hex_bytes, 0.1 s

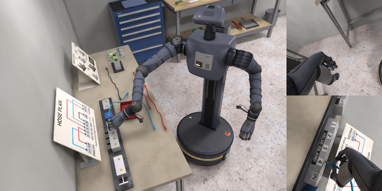R -356 1004 896, -82 46 34, -38 0 -92, 0, tips 16 35 106, 19 56 109, 6 45 62, -10 44 56, -22 42 51. L 533 1277 923, 0 100 0, 62 0 78, 15, tips 15 -32 124, 21 -62 125, 4 -62 126, -12 -63 122, -28 -65 109. Base. Camera 1936, -9 66 75, 99 13 0

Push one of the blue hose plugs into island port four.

8028067FD7F480E803FFF7FF80C7FB8047F27FB800800800800800800800800800800800800800800800D75800800800800800800800800800800800800800800800800800800
